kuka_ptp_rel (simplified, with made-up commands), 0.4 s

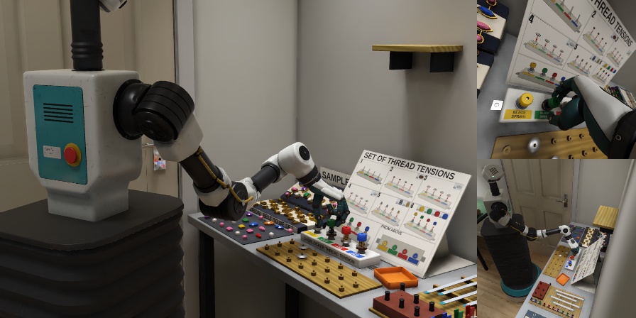R joints 39 0 62 -31 -78 55, 615 -310 83, 0 0 -100, 58 -81 0, 33, tips 14 23 124, 24 72 125, 7 70 125, -10 40 66, -21 39 60. Torso joints 422. Base. Camera -954 -917 617, 85 49 -20, 50 -87 -1

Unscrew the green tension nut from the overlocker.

PTP_REL {A1 1.83, A2 0.86, A3 -2.89, A4 0.74, A5 1.12, A6 0.18}
GRIP(30.8)
SET_index({index_x -0.1, index_y -0.2, index_z 0.8})
SET_base({forward 0.3, left 0.2, turn_left 0.03})
